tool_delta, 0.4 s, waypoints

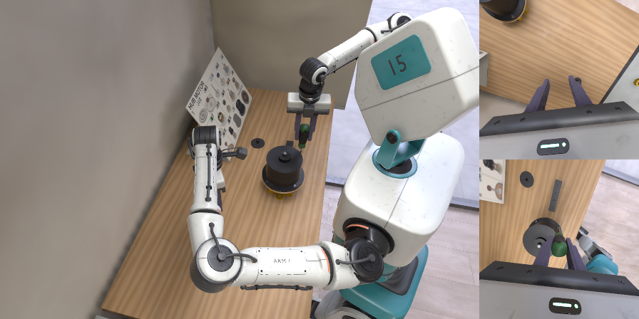R 187 818 816, 0 100 0, 99 0 -11, 32. L -101 826 564, 0 100 0, 26 0 -96, 50. Base. Camera 1052, -3 75 66, 100 4 0

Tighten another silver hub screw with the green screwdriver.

R500500500500500513468 L500500500
